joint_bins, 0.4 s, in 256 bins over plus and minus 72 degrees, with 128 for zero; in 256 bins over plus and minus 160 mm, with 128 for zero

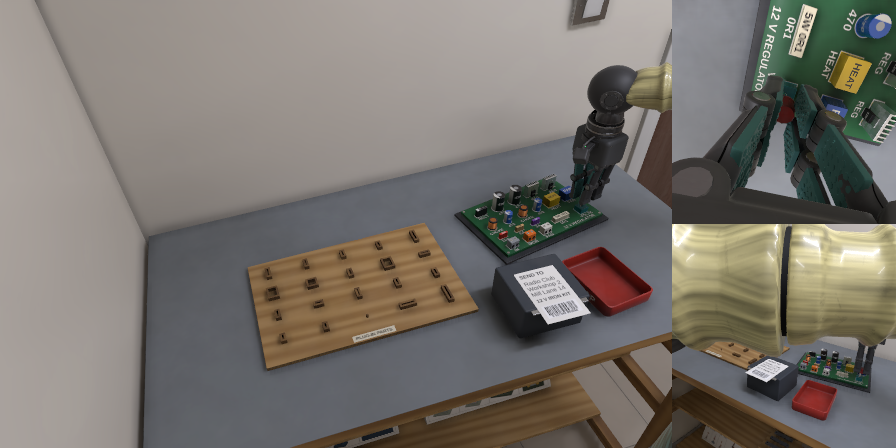R joints 122 84 46 111 -92 -79 -53, 588 -568 68, 0 -1 -100, 98 -20 0, 13. Torso joints 681. Base. Camera 170 311 766, 65 -40 -65, -59 -80 -9

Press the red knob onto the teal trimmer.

128 128 128 128 128 129 129 15 128 128 128 128
